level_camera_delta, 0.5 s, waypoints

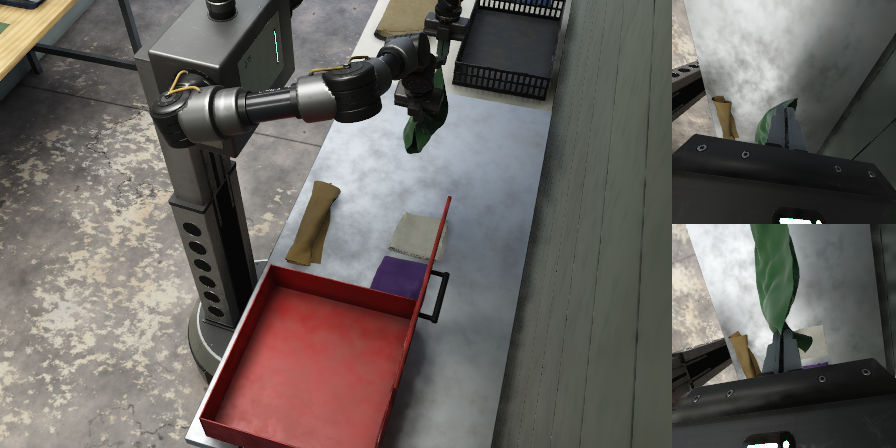R 180 1195 1339, 8 94 32, 94 3 -33, 2. L 260 1193 1570, -4 99 -13, 94 0 -33, 2. Base. Camera 1545, -2 77 64, 100 3 0

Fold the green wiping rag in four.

R500499500500500500501 L500500498500500500501 B500500500
